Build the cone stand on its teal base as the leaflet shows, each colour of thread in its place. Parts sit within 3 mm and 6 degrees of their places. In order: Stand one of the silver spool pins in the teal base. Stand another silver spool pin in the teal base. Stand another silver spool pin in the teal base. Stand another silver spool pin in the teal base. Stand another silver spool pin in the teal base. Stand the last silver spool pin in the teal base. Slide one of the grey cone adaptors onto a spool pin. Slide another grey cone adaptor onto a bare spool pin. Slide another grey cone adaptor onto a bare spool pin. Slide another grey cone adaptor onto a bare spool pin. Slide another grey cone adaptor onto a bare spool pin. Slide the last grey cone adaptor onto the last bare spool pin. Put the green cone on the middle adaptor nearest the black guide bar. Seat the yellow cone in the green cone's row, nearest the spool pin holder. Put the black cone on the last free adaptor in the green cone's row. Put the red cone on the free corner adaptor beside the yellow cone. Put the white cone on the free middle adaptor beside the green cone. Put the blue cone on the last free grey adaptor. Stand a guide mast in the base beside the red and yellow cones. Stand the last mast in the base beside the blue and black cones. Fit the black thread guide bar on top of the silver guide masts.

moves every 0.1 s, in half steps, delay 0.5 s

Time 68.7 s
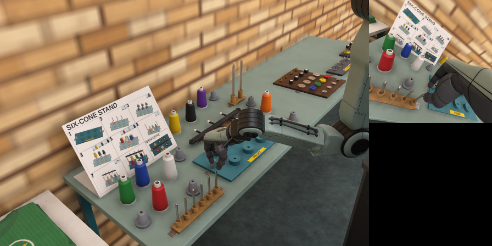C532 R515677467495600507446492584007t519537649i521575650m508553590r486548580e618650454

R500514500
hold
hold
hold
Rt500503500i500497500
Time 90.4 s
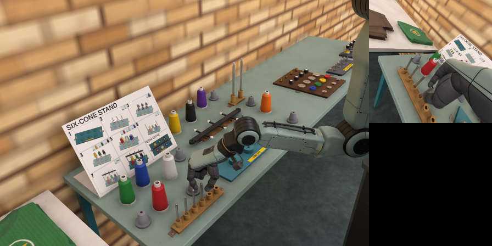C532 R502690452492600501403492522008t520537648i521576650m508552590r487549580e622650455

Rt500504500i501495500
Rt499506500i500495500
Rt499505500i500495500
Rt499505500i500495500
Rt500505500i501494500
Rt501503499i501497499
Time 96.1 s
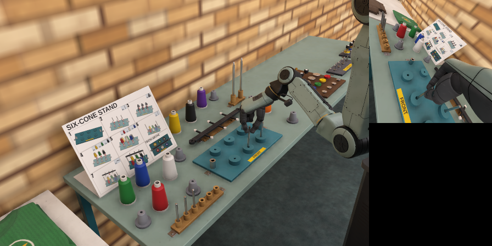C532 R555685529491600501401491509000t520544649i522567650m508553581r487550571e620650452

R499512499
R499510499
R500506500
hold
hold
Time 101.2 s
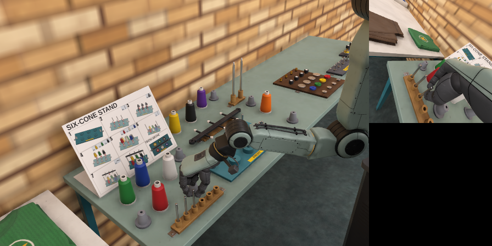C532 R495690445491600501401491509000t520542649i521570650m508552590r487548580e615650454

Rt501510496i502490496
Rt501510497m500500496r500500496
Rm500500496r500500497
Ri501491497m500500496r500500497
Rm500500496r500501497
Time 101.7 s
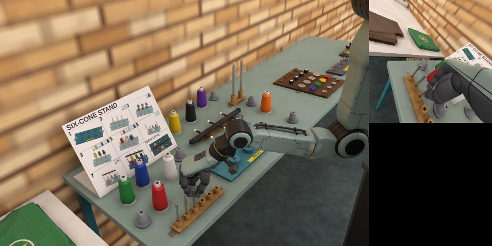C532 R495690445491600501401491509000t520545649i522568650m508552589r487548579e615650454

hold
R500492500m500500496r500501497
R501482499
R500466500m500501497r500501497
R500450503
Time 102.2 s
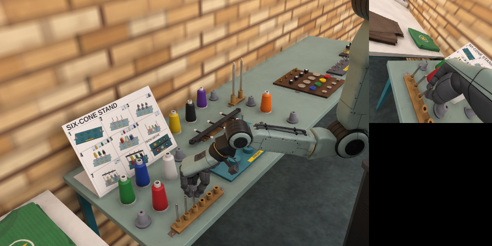C532 R495691445491600501401491509000t519545648i522567650m508552582r487549573e615650454

R510448524
R523456554m500501498r500501499
R531472579
R537488593
R541498598
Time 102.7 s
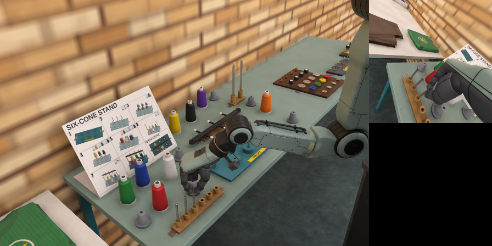C532 R495685445491600501401491509000t519545648i522567650m508553578r487550569e615650454

R543500599
R541500600
R540500599
R540500599
R541500600
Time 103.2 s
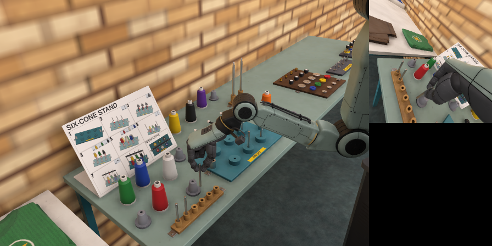C532 R503677464491600501401491509000t519545648i522567650m508554576r486551568e618650455

R540500602
R540500599
R540500599
R540502599
R538500600
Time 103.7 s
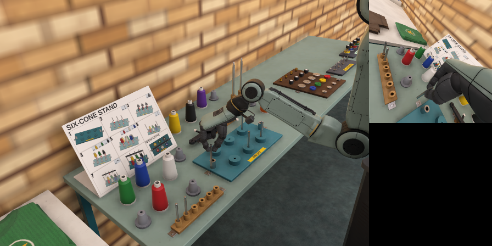C532 R514677492491600500401491509000t519545648i522567650m508554576r486551568e621650453

R540500602
R540502596
R537504588
R530514572
R521526552
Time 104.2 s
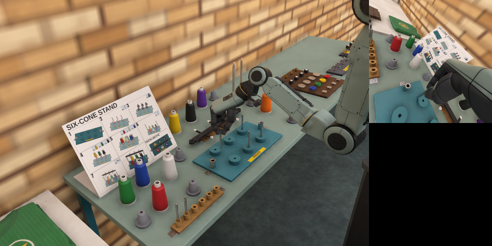C532 R526677519491600500401491509000t519545648i522567650m508554576r486551568e616650458

R511528531
R504522513
R501514501
hold
hold
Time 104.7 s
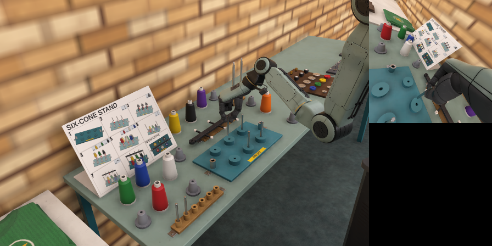C532 R535679543491600500401491509000t519545648i522567650m508554576r486551568e610648471

hold
hold
R500502500
hold
R503504500
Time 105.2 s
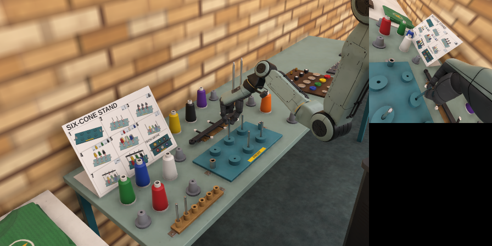C532 R536684545491600501401491509000t519545648i522567650m508554576r486551568e610648473

R503506500
R501508499
R500508500
R500510500
R500510500
R500512500
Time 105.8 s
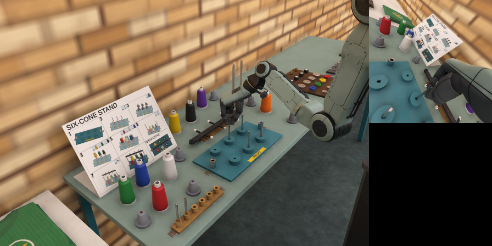C532 R537685546491600501401491509000t519545648i522567650m508554576r486551568e610648472

R499512499
R499510499
R500510500
R500510500
R500508500
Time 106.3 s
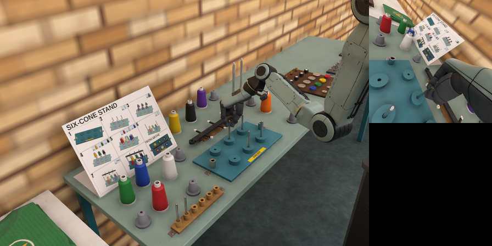C532 R537687546491600501401491509000t519545648i522567650m508554576r486551568e610648472

hold
hold
hold
Rt501504499i501496499
R500498500t500499500i500501500
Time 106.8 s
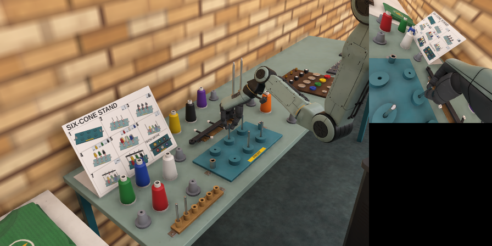C532 R536690545492600501401491509000t519545648i522567650m508554576r486551568e611648472

R500496500
R500494500t500499500
R500490500i500501500
R500484500t500499500
R500466500t500494500i499506500m500500501r500499501
R499450496t500493500i499506500m500499506r500498506
R490444476m500499505r500497508
R479448451m500499509r500498508
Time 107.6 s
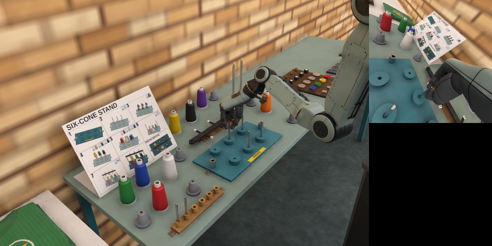C532 R536690545491600501401491509000t519544649i522569650m508554576r486551568e611648471

R466466427m500500505r500499506
R459486408m500501505r500500504
R456496402m500500503
R457498404m500500503
R457498404
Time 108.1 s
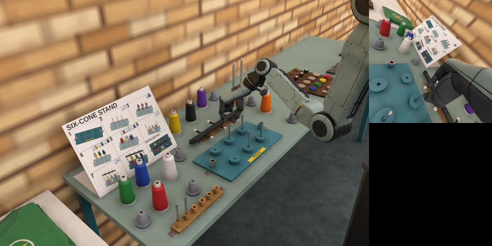C532 R536679543491600501401491509007t519537649i521575650m508553580r487549573e610648472

R457498404m500500502
R457498404
R456500402
R456500402
R457498404
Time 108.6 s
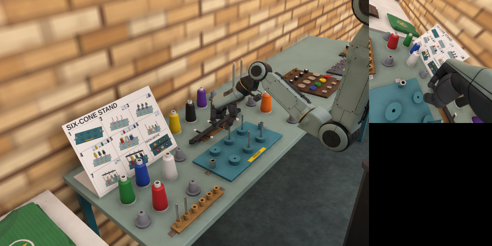C532 R525675519492600502401492509008t519537649i521576650m508552587r487548579e614650461

R457498404
R457498404
R457498404
R456498402
R456498402
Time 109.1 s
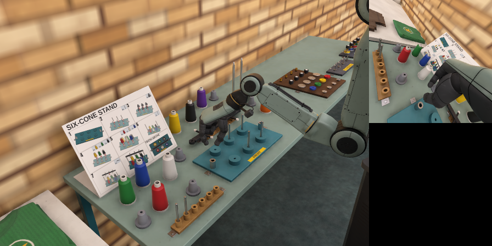C532 R513674492492600502401492509008t519537649i521576650m508552589r487548579e618650455

R457498404497500500500
R456500405
R459508408
R467532428
R480554452
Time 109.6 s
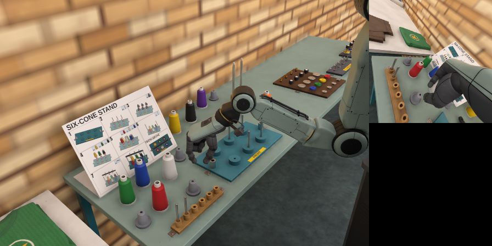C532 R501674466492600502401492509008t519537649i521576650m508552589r487548579e616650455

R491562477
R499558496
R501544504
R503528503
R501512501
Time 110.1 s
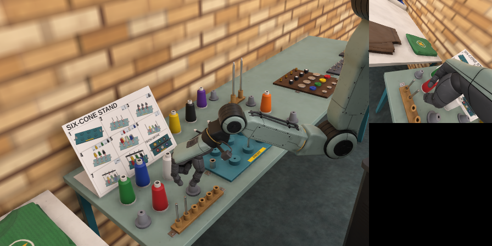C532 R490677441492600501401492509008t519537649i521576650m508552589r487548579e606649453

R500504500
hold
hold
hold
Rt500503500i500497500
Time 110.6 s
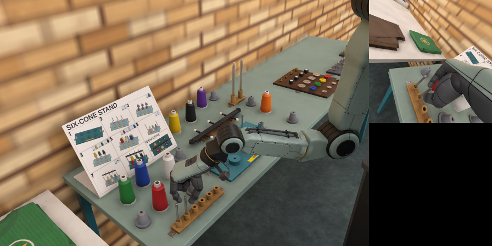C532 R489690438492600501401492509008t519537649i521576650m508552589r487548579e607649453

Rt500505500i500495500
hold
Rt500505500i501495500
Rt500504500i501495500
Rt500504500i501495500
Rt500504500i500495500
Rt500502499i500497499
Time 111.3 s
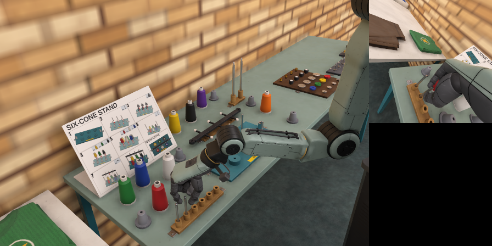C532 R489691438492600500401492509005t519539649i521573650m508552589r487548579e608649453

Rt501506498i501494498m500500498r500500498
Rt502510496i502491496m500500496r500500496
Rt501510497
Rt501511497i501490497m500500496r500500496
Rt501510497i501490497m500500496r500500497
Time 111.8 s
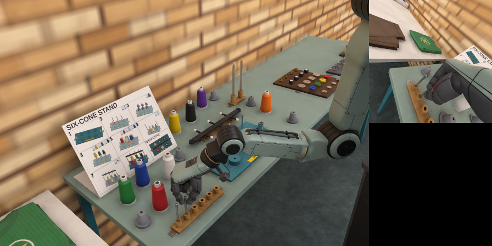C532 R489690438492600500401492509000t519544649i522568651m508552589r487548579e608649453

Rm500500496r500500497
Rm500500496r500501497
R500494500
R500484500m500500496r500501497
R501468501
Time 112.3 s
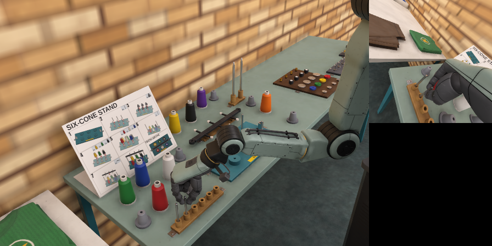C532 R489691438492600500401492509000t519545648i522567650m508553585r487548575e608649453

R501452501500498500500m500501497r500501497
R513448518500496500500
R531454548500494500500
R548470571500492500500r500502499
R557486585500492500500
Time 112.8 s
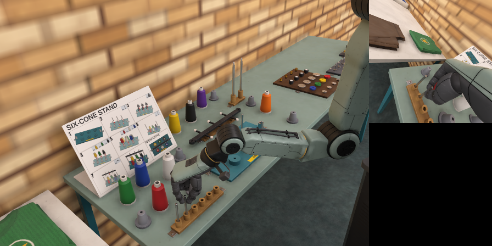C532 R489689438492600500401492509000t519545648i522567650m508553579r487549571e607649453

R562498590500492500500
R564502592501490499500
R561502589501490499500
R558500589501492499500
R557500588501492499500
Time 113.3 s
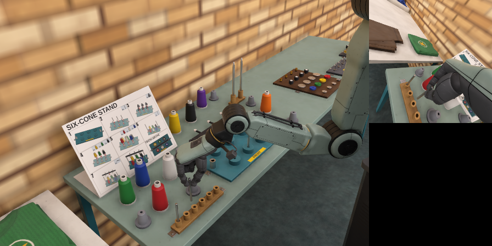C532 R495677447491600500401491505000t519545648i522567650m508554576r487551568e612650454

R557500585501492499500
R557502585501492499500
R555502583501492499500
R555502583500492497500
R555504583500492497500
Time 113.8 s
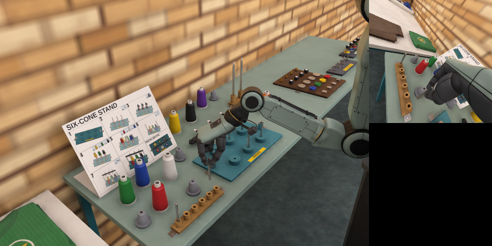C532 R512677472491600499400491496000t519545648i522567650m508554576r487552567e624650453

R552508581501492499500
R543518565501494499500
R531530545500496497500
R516530524
R503522508
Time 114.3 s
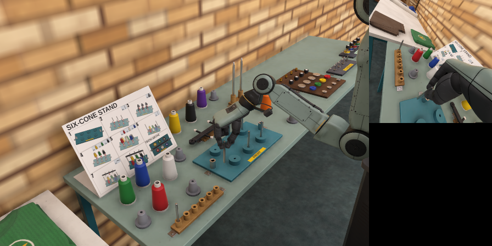C532 R527677495490600498401490488000t519545648i522567650m508554576r487552567e624650451

R499512501
hold
R500502500501500499500
hold
hold
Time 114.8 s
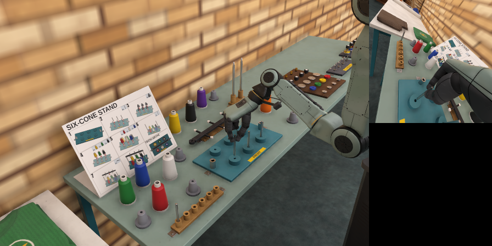C532 R538682510491600498402490483000t519545648i522567650m508554576r487552567e620650454

hold
hold
R501502499
R503504500
R501506501
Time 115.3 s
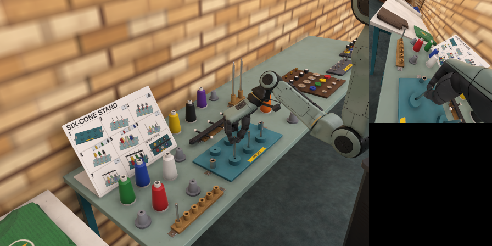C532 R537684510492600498402492483000t519545648i522567650m508554576r487552567e620650453

R500508500
R500510500
R500510500
R500510500
R500510500
R501510499
R501512499
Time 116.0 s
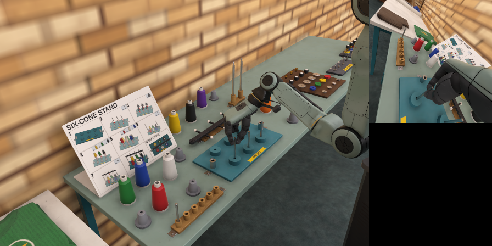C532 R538686510492600498402492483000t519545648i522567650m508554576r487552567e620650453

R500512500
R500510500
R500506500
hold
hold
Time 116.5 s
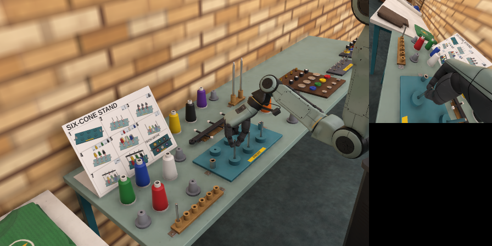C532 R538688510492600498402492483000t519545648i522567650m508554576r487552567e621650452

Rt501505499i501494498
R500498500t500501500i500499500
R500496500t500499500i500501500
R500494500
R500490500t500499500i500501500
R500482500i500501500
